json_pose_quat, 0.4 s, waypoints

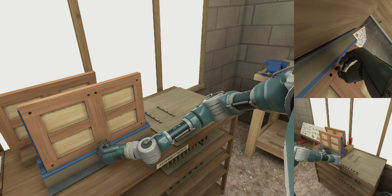R 670 -51 92, 95 -31 2, 30 90 -31, 9, tips 15 36 124, 24 67 126, 7 54 125, -10 40 66, -22 39 59. Base. Camera 174 297 567, 53 -73 -43, -83 -55 -8
{"arm": {"position": [0.670, -0.051, 0.092], "rotation": [0.678, -0.001, 0.701, -0.222], "gripper": 0.009, "thumb": [0.015, 0.036, 0.124], "index": [0.024, 0.067, 0.126], "middle": [0.007, 0.054, 0.125], "ring": [-0.010, 0.040, 0.066], "little": [-0.022, 0.039, 0.059]}, "base": [0.000, 0.000, 0.000]}

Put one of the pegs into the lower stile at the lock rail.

{"arm": {"position": [0.683, -0.058, 0.094], "gripper": 0.003, "thumb": [0.015, 0.040, 0.124], "index": [0.024, 0.067, 0.125], "middle": [0.007, 0.051, 0.125], "little": [-0.021, 0.040, 0.058]}}
